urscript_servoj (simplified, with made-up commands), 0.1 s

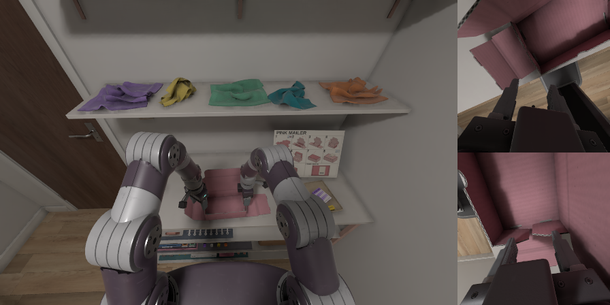R joints -12 49 25 79 0 28 -81, 489 -97 74, 0 0 -100, 100 6 0, 62. L joints -9 28 27 102 4 23 -31, 417 129 151, -1 -3 -100, -58 -81 3, 51. Torso joints 782. Base. Camera 22 -1 861, 72 -1 -70, -1 -100 0
right: servoj([-0.2117, 0.8485, 0.4375, 1.3720, -0.0070, 0.4800, -1.4151])
right: rq_move(87)
left: servoj([-0.1499, 0.4874, 0.4626, 1.7870, 0.0727, 0.4090, -0.5391])
left: rq_move(115)
set_torso([0.782])
set_base([0.000, 0.000, 0.0000])

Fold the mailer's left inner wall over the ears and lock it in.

right: servoj([-0.2119, 0.8680, 0.4352, 1.3578, -0.0087, 0.4863, -1.4141])
left: servoj([0.0295, 0.5261, 0.4417, 1.7350, 0.1669, 0.4814, -0.5156])
set_base([0.000, 0.000, 0.0002])
